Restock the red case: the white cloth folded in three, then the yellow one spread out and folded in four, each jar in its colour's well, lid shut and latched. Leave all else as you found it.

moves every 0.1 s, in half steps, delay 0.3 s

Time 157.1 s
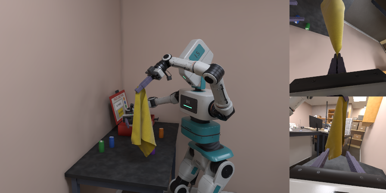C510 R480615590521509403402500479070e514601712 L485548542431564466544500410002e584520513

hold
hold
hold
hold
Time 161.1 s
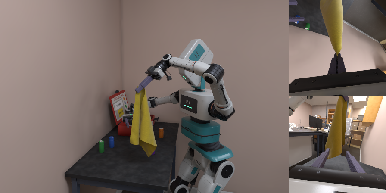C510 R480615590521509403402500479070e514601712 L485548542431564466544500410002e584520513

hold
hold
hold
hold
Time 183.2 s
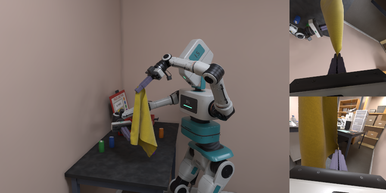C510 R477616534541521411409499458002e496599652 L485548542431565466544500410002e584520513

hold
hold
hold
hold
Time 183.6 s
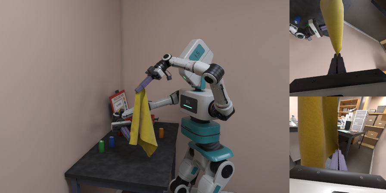C510 R477616534541521411409499458002e496599652 L485548542431565466544500410002e584520513

hold
hold
R496490506504500502500 L504500500
R490480512506500506500 L508500502502500498500
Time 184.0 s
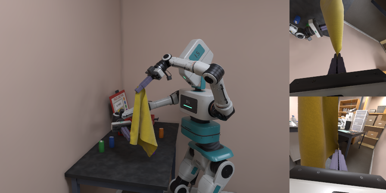C510 R477616534541520411409499458002e496599652 L485548542431565466544500410002e584520513

R484466522510500510500 L516498504504500496500e510496500
R478452532516500514500 L522500504506500494500e514494498
R474436540520502518500 L530500506510500492500
R470430546522502522500 L534500506512498490500
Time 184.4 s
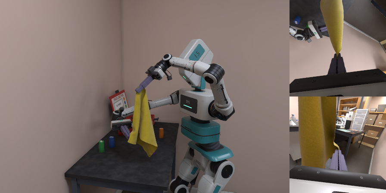C510 R475613536541525412409498458002e495594654 L487548543432566467544501410002e585519513

R472430552524500524500 L534502508510498490500
R479430558524500524500 L532504508510500490500
R489434566524500524500 L534506508512500490500
R497438572524500524500 L536508510512498490500
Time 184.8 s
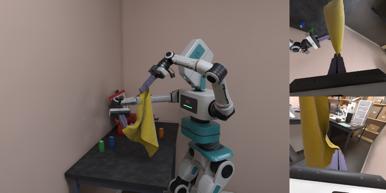C510 R469599545535543417410491458002e493577660 L493548544436572472545505411002e588519511

R503442578526500524500 L536510510512498490500
R505444582526500524500e520426542 L536510512512498490500
R507444582526500526500 L536512510512498490500
R509444580526500526500 L536512510512500490500
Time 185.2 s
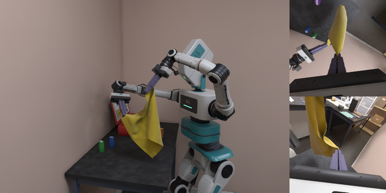C510 R467585560524563426412483456002e495561669 L501549546442578478546509412002e590520509

R513448580526502524500 L534512510512500490500
R519454578526502522500 L532512508512498490500
R529464578526500522500 L530512508510498490500
R537472574524500522500 L528512506510500490500
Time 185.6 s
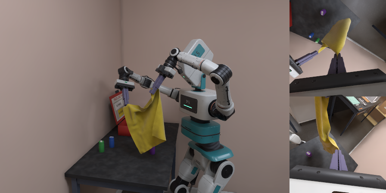C510 R469572578510580440415475453002e501547678 L509552548448584485547513413002e592521506

R543478572522500522500 L526514506510500492500e512506490
R547480572522500522500 L526514506510500492500e514506490
R547482574524500520500 L526512506510498492500
R547482570524500520500e534474534 L524512504510498490500
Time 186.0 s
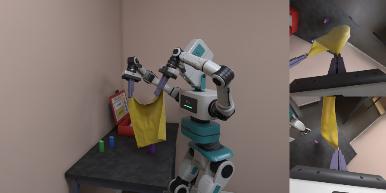C510 R476565595494589456420469449002e507540687 L515554550454588491549517415002e594522504

R541484562520500518500e530476530 L522512504510500492500
R534486552516500514500e524484524 L518510504508500494500
R524490538512500508500 L514508500506498496500
R514496528510500506500 L510506496502498496500
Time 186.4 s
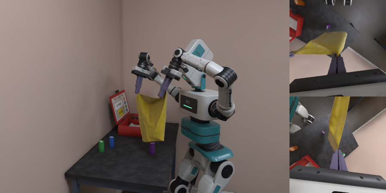C510 R486561611479593471425465444002e514535695 L521557551460592497551520416002e596524501

R504498516 L506504494
R498500510504502500500
hold
L502502490
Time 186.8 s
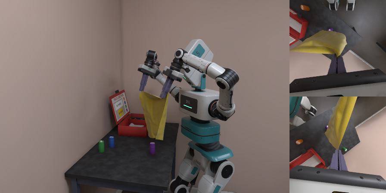C510 R491559617472593477428464441002e517533697 L523559552461592502551524418002e597525500

hold
hold
hold
hold
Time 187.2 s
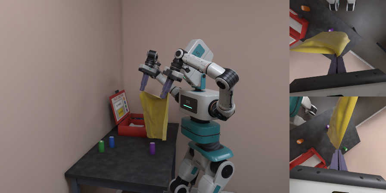C510 R491559617473593477427464441002e517533697 L523559552461592502551524418002e596525500

hold
hold
hold
hold
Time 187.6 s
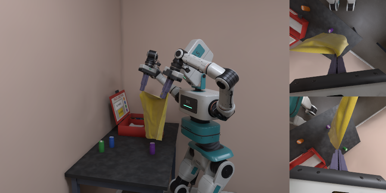C510 R491559617473593477427465441002e517533697 L523559552461592502551524418002e596525500

hold
hold
hold
hold
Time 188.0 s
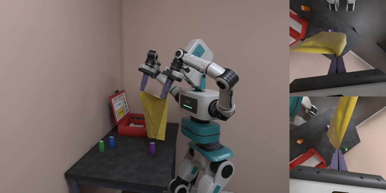C510 R491559617473593477427465441002e517533697 L523559552461592502551524418002e596525500

hold
hold
hold
hold
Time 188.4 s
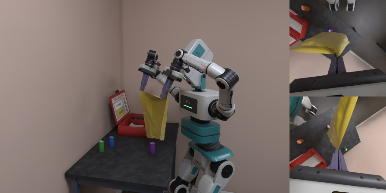C510 R491559617473593477427465441002e517533697 L523559552461592502551524418002e596525500

hold
hold
hold
hold
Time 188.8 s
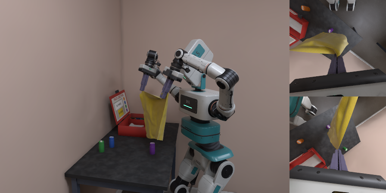C510 R491559617473594477427465441002e517533697 L523559552461592502551524418002e596525500

hold
hold
hold
hold
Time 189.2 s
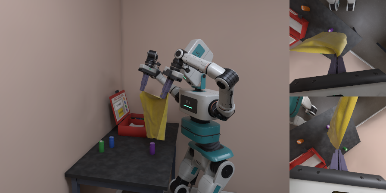C510 R491559617473593477427465441002e517533697 L523559552461592502551524418002e596525500

hold
hold
hold
hold
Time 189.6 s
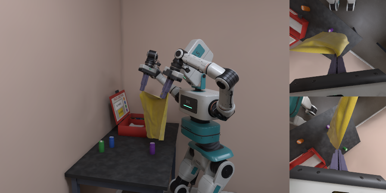C510 R491559617473593477427465441002e517533697 L523559552461592502551524418002e596525500

hold
hold
hold
hold
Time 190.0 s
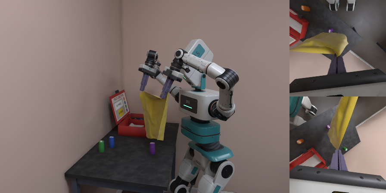C510 R491559617473593477427465441002e517533697 L523559552461592502551524418002e596525500

hold
hold
hold
hold
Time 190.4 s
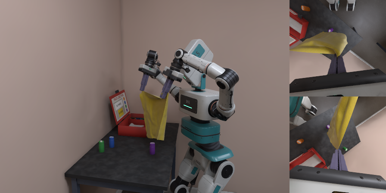C510 R491559617473593477427465441002e517533697 L523559552461592502551524418002e596525500

hold
hold
hold
R494514504 L500516490
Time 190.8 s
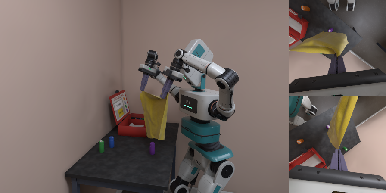C510 R491559617473593477427465441002e517533697 L523559552461592502551524418002e596525500

R492532500 L498532488
R488556494 L492554488
R484572490 L488572486
R474578486 L476580482498500498500e490524482
R460576478 L462576476
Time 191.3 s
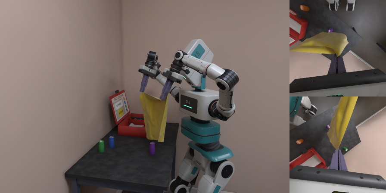C510 R491563617473594478427465441002e515536698 L522563552461592502551523418002e596527498

R442568473e478518482 L446568469
R430562467 L432562463
R424558465 L426558461
R422560465 L426558461
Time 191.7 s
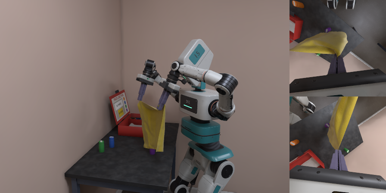C510 R485579612473594478427465441002e511541697 L516579549462593502551523417002e592533494

R428564467500500502500 L432562461e468526500
R432570469498500504500 L436568463496498502500
R436572473 L440572467496498504500
R438574475498500504500e480526472 L442574469496500504500
